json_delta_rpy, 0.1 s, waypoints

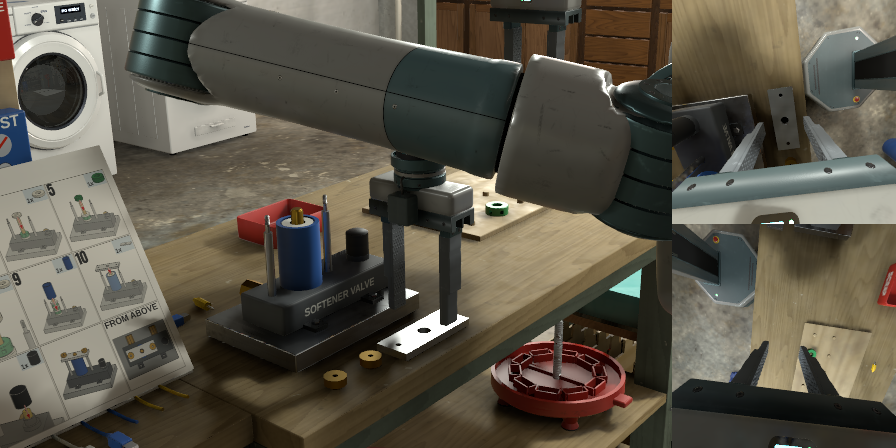R 508 -289 238, 0 0 -100, 100 -1 0, 56. L 441 78 45, 0 0 -100, -100 1 0, 72. Base. Camera -237 949 538, 65 -69 -32, -74 -68 -4

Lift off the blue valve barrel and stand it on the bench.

{"right": {"position": {"x": -0.1, "y": -0.1, "z": 0.0}, "rotation": {"roll": -0.1, "pitch": -0.1, "yaw": 0.3}}, "left": {"position": {"x": 27.2, "y": 15.0, "z": 111.0}, "rotation": {"roll": 0.2, "pitch": -0.4, "yaw": 0.3}}, "base": {"forward": 0.5, "left": 0.5, "turn_left": 0.0}}
